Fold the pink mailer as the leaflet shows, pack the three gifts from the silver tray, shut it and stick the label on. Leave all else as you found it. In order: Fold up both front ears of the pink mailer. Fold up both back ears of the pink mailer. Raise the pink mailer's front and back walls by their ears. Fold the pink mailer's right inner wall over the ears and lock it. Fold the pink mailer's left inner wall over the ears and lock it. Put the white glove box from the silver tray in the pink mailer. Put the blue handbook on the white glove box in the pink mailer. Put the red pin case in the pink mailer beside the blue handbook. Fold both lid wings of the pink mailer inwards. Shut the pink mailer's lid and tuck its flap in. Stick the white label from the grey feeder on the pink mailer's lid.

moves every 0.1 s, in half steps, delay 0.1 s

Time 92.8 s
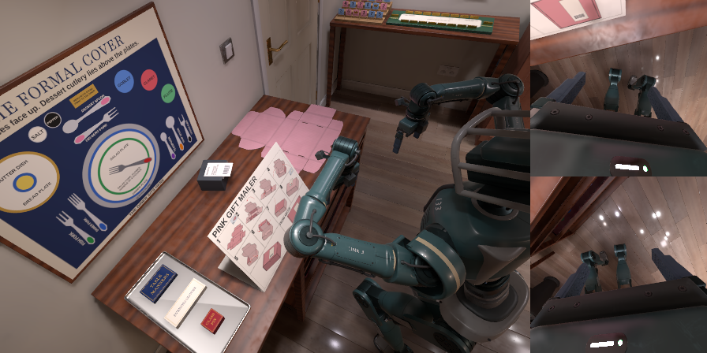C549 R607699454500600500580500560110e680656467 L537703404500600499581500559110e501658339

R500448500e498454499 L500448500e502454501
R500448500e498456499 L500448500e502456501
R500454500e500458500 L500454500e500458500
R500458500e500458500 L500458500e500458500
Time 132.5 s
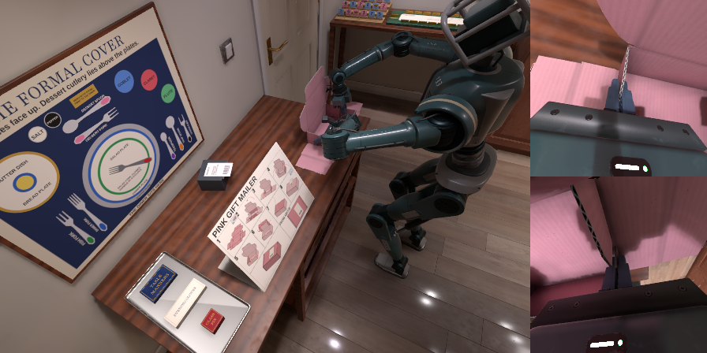C549 R570735545524596486549501587002e626660567 L528734504438570535548499587002e533663423

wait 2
R501510502503500501520
R498496501
R496462501
R493428504e504454502
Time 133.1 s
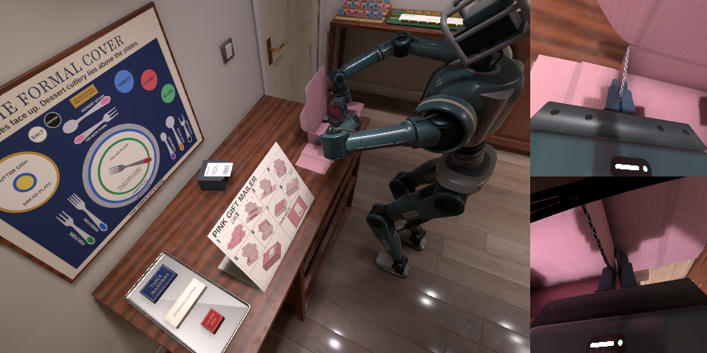C549 R569735545524596486549500587020e627659567 L529734504438570536549499587002e533663423

R495410515502500503500e512444511
R499412532504498507500e524444518 Le502506506
R508442564512498518500
R517482599517498530500
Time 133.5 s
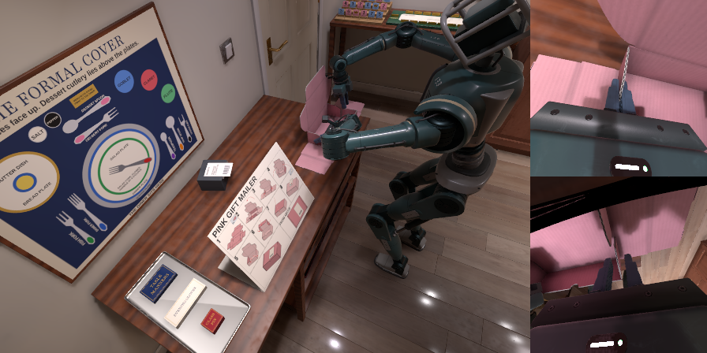C549 R569717550519598489548500588022e632647572 L529734504438570536549499587002e533663423

R529516617516500528500
R538534616511500521500e582506552
R545550609508498512500e569518541
R548562600e557524529
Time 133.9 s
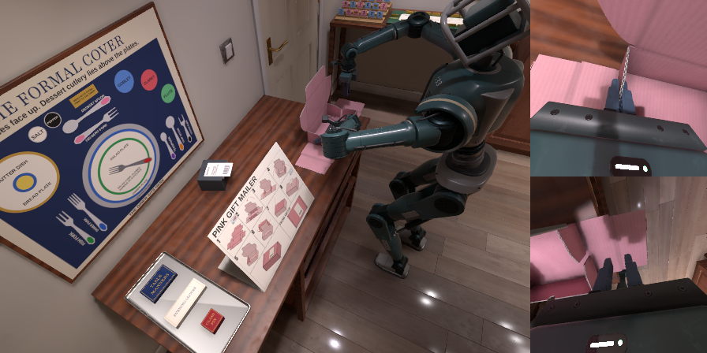C549 R576720573501600500548500588022e649648583 L529734504438570536549499587002e533663423

R544580581
R533592562
R515574531
R503546505
